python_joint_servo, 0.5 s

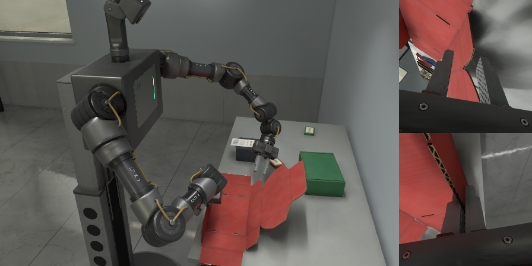R joints 39 25 -66 110 -71 -32 59, 364 -29 57, 0 49 -87, -100 -1 0, 3. L joints 75 36 -117 66 -27 46 64, 548 213 81, -15 -74 -65, 91 15 -38, 30. Torso joints 842. Base. Camera 566 -1096 935, -19 87 -46, 98 21 -2
right.servo_j([0.678, 0.436, -1.152, 1.928, -1.235, -0.563, 1.028])
right.gripper.move(0.003)
left.servo_j([1.305, 0.621, -2.041, 1.157, -0.474, 0.800, 1.120])
left.gripper.move(0.030)
torso.move(0.842)
base.move(0.000, 0.000, 0.000)

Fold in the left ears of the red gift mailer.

right.servo_j([0.680, 0.434, -1.153, 1.923, -1.239, -0.558, 1.033])
right.gripper.move(0.000)
left.servo_j([1.262, 0.292, -2.243, 0.551, -0.691, 1.182, 1.645])
